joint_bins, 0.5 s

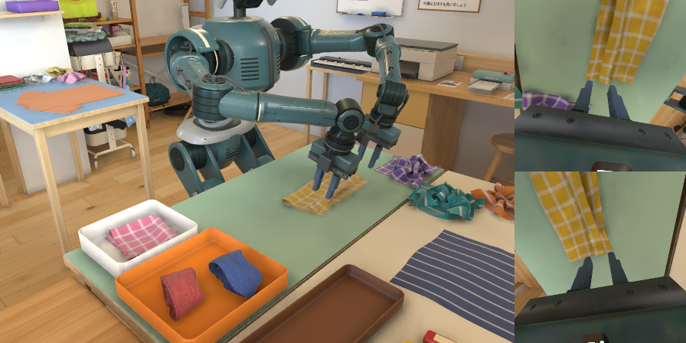R joints 86 32 -94 79 -82 93 -46, 490 -179 67, -25 -1 -97, 97 4 -25, 29. L joints 97 13 -113 74 116 -79 -34, 475 48 68, -25 -2 -97, -97 -4 25, 29. Torso joints 293. Base. Camera 1028 -982 565, -62 66 -42, 73 69 -1

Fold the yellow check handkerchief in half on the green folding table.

130 144 128 160 113 111 149 68 142 135 118 163 113 153 147 66 127 128 128 128
